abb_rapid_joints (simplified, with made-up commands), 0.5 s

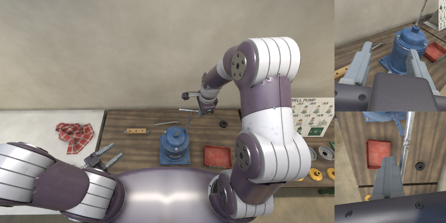R joints -4 16 29 104 0 31 86, 410 -165 425, 0 0 -100, 99 13 0, 0. L joints 76 34 80 76 -119 -75 -10, 266 233 345, 70 -69 -17, -70 -71 -1, 56. Torso joints 979. Base. Camera 11 1 1062, 55 -1 -84, -1 -100 0
T_ROB_R: MoveAbsJ [-3.7,16.2,28.7,104.1,0.0,30.8,86.3], v10, fine, tool0;
T_ROB_R: g_MoveTo 0.0;
T_ROB_L: MoveAbsJ [76.0,34.5,79.8,76.4,-118.6,-74.7,-10.3], v10, fine, tool0;
T_ROB_L: g_MoveTo 55.9;
Set_torso [979.5];
Set_base [0.0,0.0,0.0];

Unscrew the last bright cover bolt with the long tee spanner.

T_ROB_R: MoveAbsJ [-6.8,14.7,25.8,102.8,-0.2,36.8,89.5], v80, fine, tool0;
T_ROB_R: g_MoveTo 49.3;
T_ROB_L: MoveAbsJ [75.9,34.5,79.8,76.4,-118.5,-74.8,-10.3], v10, fine, tool0;
Set_base [0.1,-0.1,0.0];
